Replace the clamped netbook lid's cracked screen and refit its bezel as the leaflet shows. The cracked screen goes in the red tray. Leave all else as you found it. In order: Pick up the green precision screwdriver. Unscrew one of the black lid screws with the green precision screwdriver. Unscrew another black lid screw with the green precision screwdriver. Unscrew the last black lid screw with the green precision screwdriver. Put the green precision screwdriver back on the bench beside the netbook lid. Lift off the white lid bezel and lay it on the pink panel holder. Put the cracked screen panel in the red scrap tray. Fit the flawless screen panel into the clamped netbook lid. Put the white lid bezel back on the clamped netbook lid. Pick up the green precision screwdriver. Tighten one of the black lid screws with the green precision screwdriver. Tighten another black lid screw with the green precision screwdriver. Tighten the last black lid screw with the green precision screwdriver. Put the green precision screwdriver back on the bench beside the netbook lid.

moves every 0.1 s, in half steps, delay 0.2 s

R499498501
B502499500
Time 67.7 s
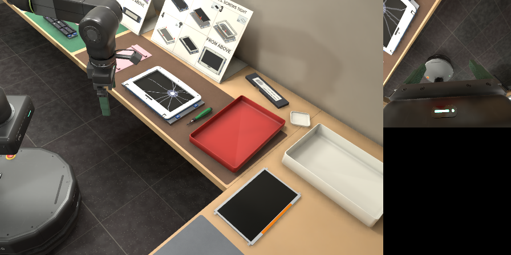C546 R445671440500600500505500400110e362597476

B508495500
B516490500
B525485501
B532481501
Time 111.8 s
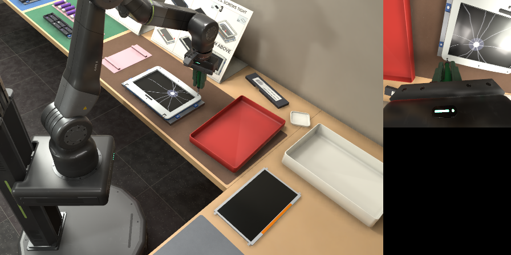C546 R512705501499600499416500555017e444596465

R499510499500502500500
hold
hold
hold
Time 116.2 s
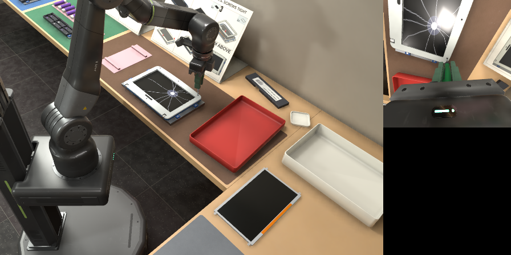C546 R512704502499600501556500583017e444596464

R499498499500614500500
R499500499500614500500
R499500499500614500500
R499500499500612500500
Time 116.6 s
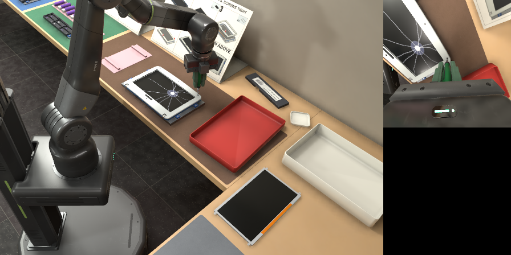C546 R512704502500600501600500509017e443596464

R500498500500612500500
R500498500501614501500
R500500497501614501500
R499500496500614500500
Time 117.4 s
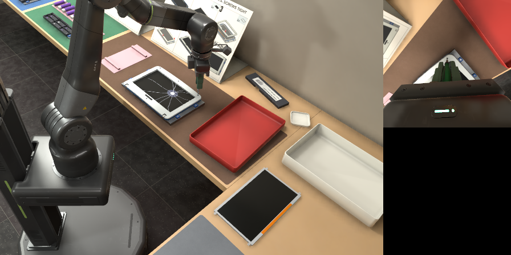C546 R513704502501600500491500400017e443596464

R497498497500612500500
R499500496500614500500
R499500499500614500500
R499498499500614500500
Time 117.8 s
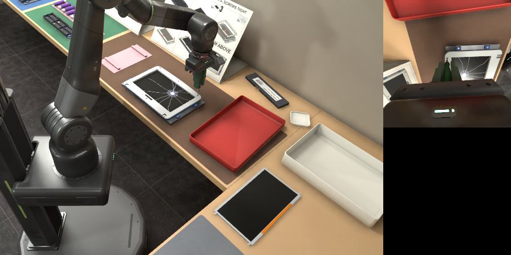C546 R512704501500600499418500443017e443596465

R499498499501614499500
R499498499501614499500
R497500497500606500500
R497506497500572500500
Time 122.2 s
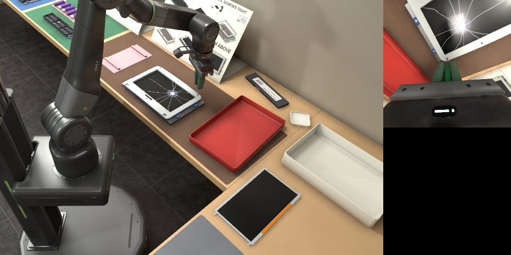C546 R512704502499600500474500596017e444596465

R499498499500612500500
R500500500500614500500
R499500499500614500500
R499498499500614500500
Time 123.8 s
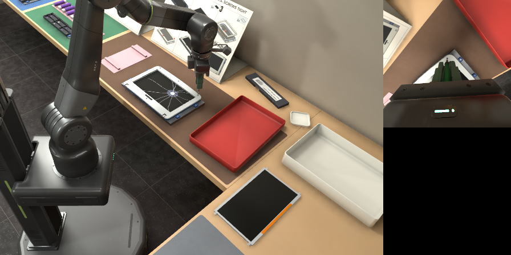C546 R512704502501600500491500400017e443596464

R499500499500612500500
R499498499500614500500
R497498497500614500500
R497498497500614500500
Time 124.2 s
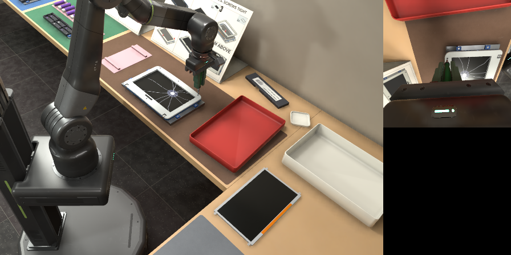C546 R513704502501600499418500443017e444596465

R499498499500614500500
R499498499500614500500
R499500499500606500500
R499506499500572500500
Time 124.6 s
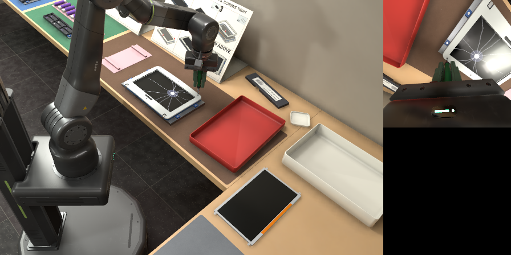C546 R512704502499600499404500528017e444596465

R499512499500534500500
R499510499501514499500
hold
R499510499500500500500
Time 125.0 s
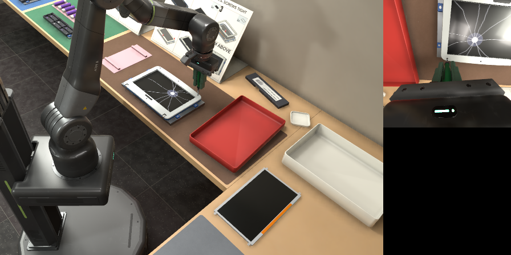C546 R512705502499600499420500560017e444596465

hold
R499510499500490500500
R499510499500448500500
R499510499500404500500
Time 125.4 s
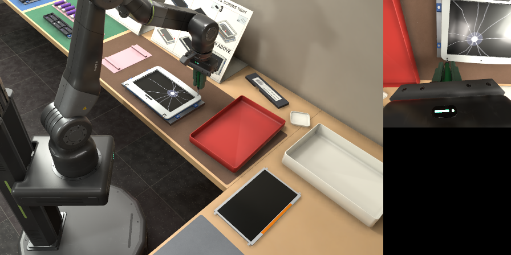C546 R512705502500600499418500558017e444596465

R500510497500386500500
R500510497500382500500
R500510500499382499500
R500510500499382499500
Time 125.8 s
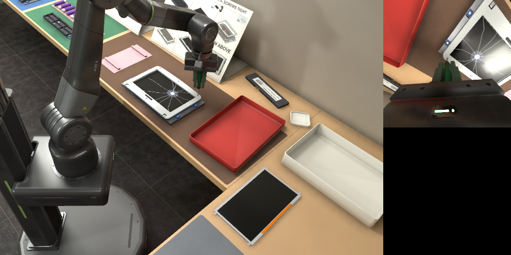C546 R512705502500600500400500493017e444596465

R500510500500380500500
R499510499500380500500
R499510499499382499500
R500510500499382499500
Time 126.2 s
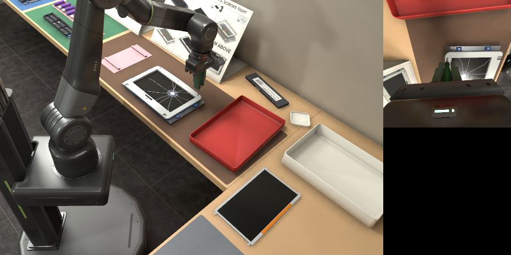C546 R512705502501600500452501412017e443596465

R500510500499382501500
R500510500500380500500
R499510499500380500500
R499510499500382500500
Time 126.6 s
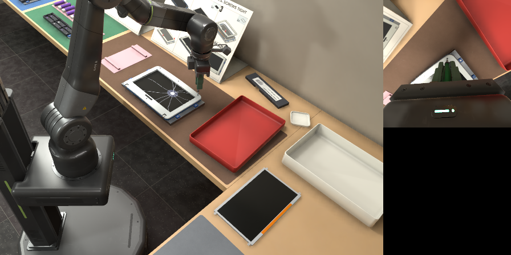C546 R512705502501600501528500404017e443596465

R499510499500382500500
R499510499500382497500
R499510499500382497500
R499510499500380500500
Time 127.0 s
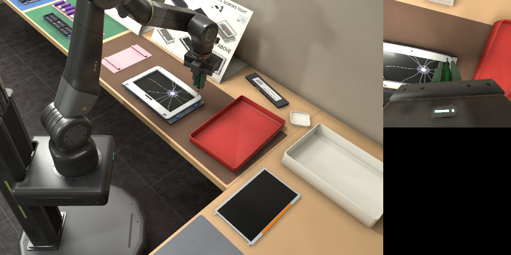C546 R512705502501600502596500473017e443596464

R500510500499380501500
R499510499500382500500
R499510499501382499500
R499510499501380499500
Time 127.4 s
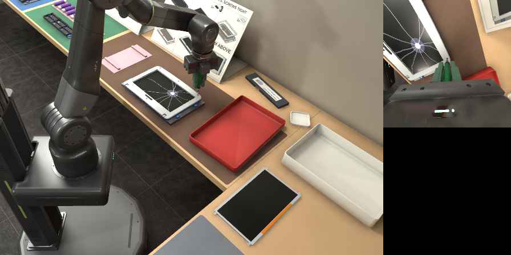C546 R512705502499600501587500549017e444596464

R499510499500380500500
R499510499500382500500
R499510499500382500500
R499510499500390500500
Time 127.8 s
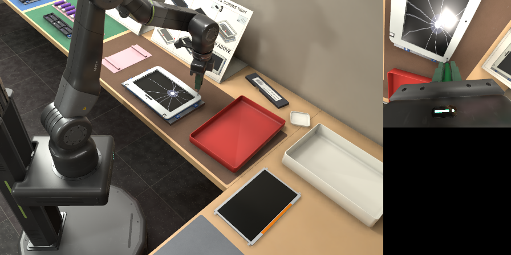C546 R512705502499600500505500600017e444596465

R499510499500430500500
hold
hold
hold
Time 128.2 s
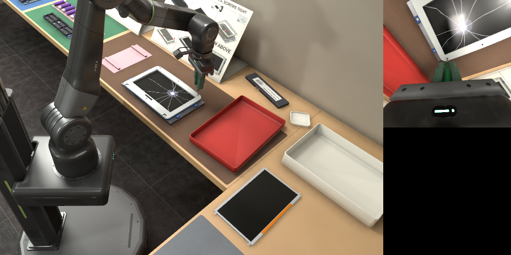C546 R512704502499600499455500589017e444596465

hold
R499502499500504500500
R499494499501516501500
R499494499501554501500
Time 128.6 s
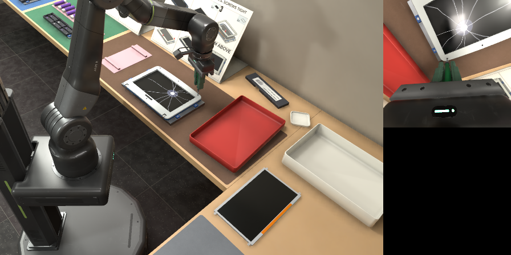C546 R512704502499600499455500589017e444596465

R499496499500594500500
R499498499500610500500
R499498499500612500500
R499498499500614500500
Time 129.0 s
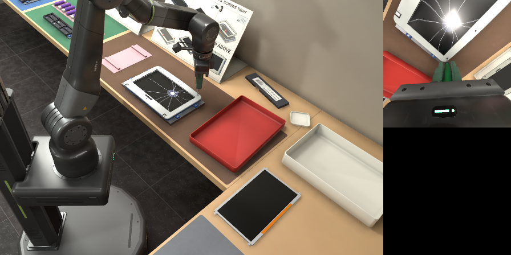C546 R512704502499600501516499599017e444596464

R500498500500614500500
R500498500500612500500
R499500499500612500500
R499500499500614500500
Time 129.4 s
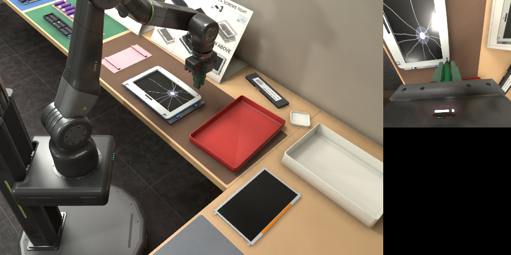C546 R512704502500600501586499551017e443596464

R499498499501614501500
R499498499501614501500
R500500497500614500500
R500500497500614500500
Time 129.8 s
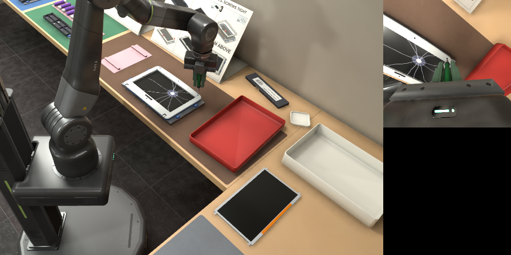C546 R512704502501600502594500466017e443596464

R499498499501614501500
R499498499501614501500
R499498499500612500500
R499500499500612500500
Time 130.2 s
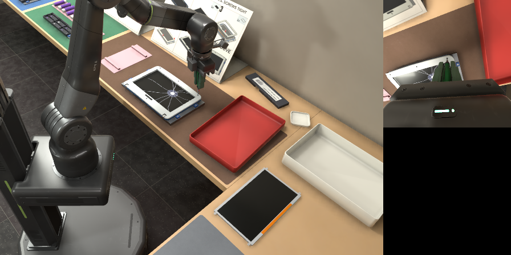C546 R512704502501600501534500406017e443596464

R499500499500614500500
R500498497500614500500
R499498499500614500500
R497498497500614500500
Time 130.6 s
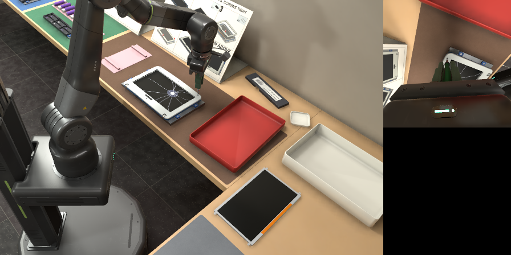C546 R513704502501600499450500414017e443596464

R497498497500614500500
R499498499501614499500
R499500499501612499500
R497498497500612500500
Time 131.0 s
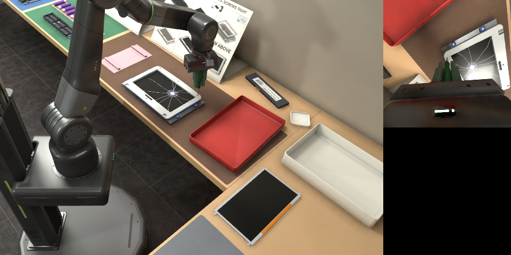C546 R512704502500600498404500473017e443596465

R499500499500608500500
R499506499500574500500
R499512499500534500500
R499510499500512500500
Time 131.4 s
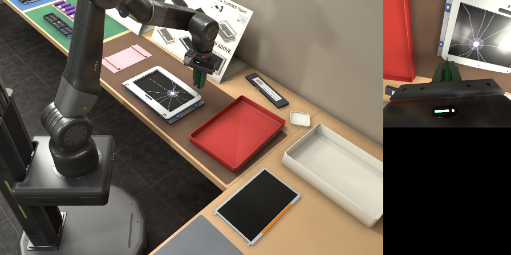C546 R512704502499600499416500555017e444596465

hold
hold
R499510499500450500500
R499510499500400500500
